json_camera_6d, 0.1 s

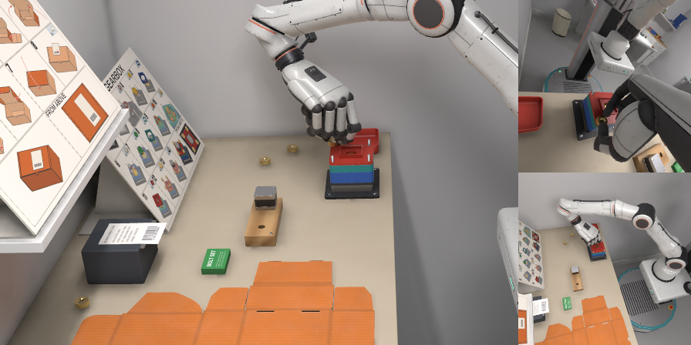R 161 -63 1880, 13 90 42, 70 22 -68, 7, tips 24 46 155, 25 84 156, 9 64 90, -14 61 81, -31 59 73. Base. Camera 1677, -9 -89 -44
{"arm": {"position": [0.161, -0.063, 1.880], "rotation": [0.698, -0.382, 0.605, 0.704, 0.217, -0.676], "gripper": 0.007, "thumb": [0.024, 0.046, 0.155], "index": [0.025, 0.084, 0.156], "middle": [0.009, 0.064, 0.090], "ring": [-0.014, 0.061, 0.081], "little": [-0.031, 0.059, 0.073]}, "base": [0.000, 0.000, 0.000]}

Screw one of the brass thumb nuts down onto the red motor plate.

{"arm": {"position": [0.162, -0.061, 1.882], "rotation": [0.886, -0.272, 0.375, 0.451, 0.321, -0.833], "gripper": 0.000, "thumb": [0.025, 0.051, 0.153], "index": [0.026, 0.080, 0.154], "middle": [0.009, 0.064, 0.090], "ring": [-0.014, 0.061, 0.080], "little": [-0.031, 0.059, 0.073]}, "base": [0.000, 0.000, 0.000]}
